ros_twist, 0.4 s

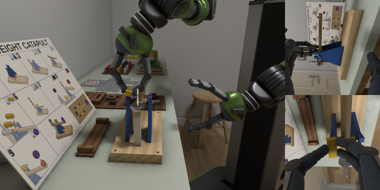R 583 -44 914, 13 0 -99, -77 63 -10, 10, tips 0 -14 143, 12 13 146, -12 13 146. L 394 8 838, 76 -64 -4, -3 2 -100, 126, tips 0 75 145, 12 -74 147, -12 -74 147. Base. Camera 868 399 1069, -56 -77 -31, -81 59 0

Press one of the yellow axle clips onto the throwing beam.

right_twist: {linear: {x: 0.001, y: -0.001, z: -0.009}, angular: {x: 0.07, y: 0.19, z: 0.00}}
right_gripper: {position: 0.000}
right_thumb: {thumb_x: 0.000, thumb_y: 0.000, thumb_z: 0.000}
right_index: {index_x: 0.000, index_y: 0.000, index_z: 0.000}
right_middle: {middle_x: 0.000, middle_y: 0.000, middle_z: 0.000}
left_twist: {linear: {x: 0.000, y: 0.000, z: 0.000}, angular: {x: 0.00, y: 0.00, z: 0.00}}
left_gripper: {position: 0.126}
left_thumb: {thumb_x: 0.000, thumb_y: 0.000, thumb_z: 0.000}
left_index: {index_x: 0.000, index_y: 0.000, index_z: 0.000}
left_middle: {middle_x: 0.000, middle_y: 0.000, middle_z: 0.000}
cmd_vel: {linear: {x: 0.000, y: 0.000}, angular: {z: 0.000}}
